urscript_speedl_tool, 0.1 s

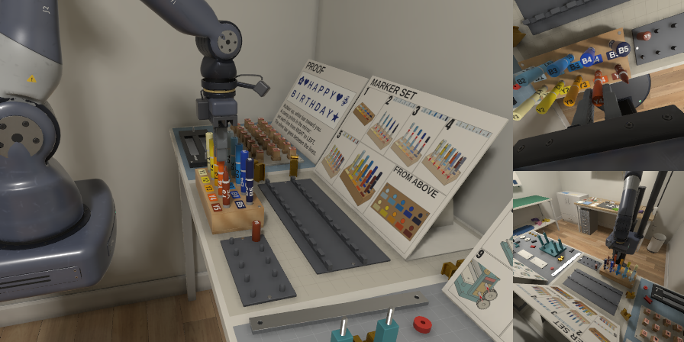R -70 292 747, -1 100 -1, 28 -1 -96, 16. Base. Camera 441, 1 41 91, 100 -2 0

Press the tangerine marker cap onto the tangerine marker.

speedl(in_tool([0.005, -0.005, 0.061, 0.00, 0.00, 0.00]), a=5)
rq_move(254)
set_base([0.000, 0.000, 0.00])
